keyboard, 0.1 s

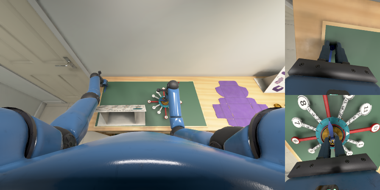R 212 778 372, 0 100 0, 1 0 100, 17. L -392 844 572, 2 96 29, 100 0 -5, 21. Base. Head 0 62. Camera 871, 0 88 47, 100 0 0

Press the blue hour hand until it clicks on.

R> z10 L> x21
